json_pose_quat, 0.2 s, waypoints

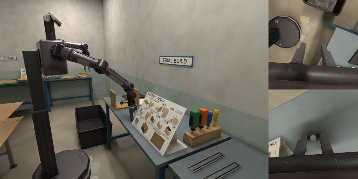R 510 -495 17, 0 0 -100, 55 84 0, 30. L 446 288 367, 0 0 -100, 100 0 0, 36. Base. Camera -175 -1370 556, 62 75 -24, 77 -63 0
{"right": {"position": [0.510, -0.495, 0.017], "rotation": [0.002, -0.285, -0.959, 0.000], "gripper": 0.030}, "left": {"position": [0.446, 0.288, 0.367], "rotation": [0.001, 0.707, 0.707, 0.001], "gripper": 0.036}, "base": [0.000, 0.000, 0.000]}

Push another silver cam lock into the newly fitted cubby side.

{"right": {"position": [0.510, -0.496, 0.017], "rotation": [0.001, -0.292, -0.957, 0.001]}}
